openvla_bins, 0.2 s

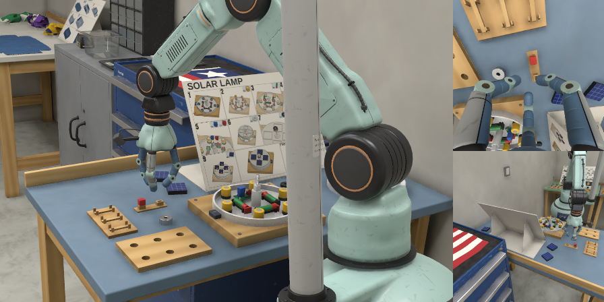R -169 75 1487, -5 94 32, 16 -31 94, 30, tips 0 -23 146, 20 11 146, -19 11 147. Base. Camera 655, 4 -94 -34

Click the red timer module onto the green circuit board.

112 135 127 129 132 128 54 128 128 128 128 128 128 128 128 128 128 128 128
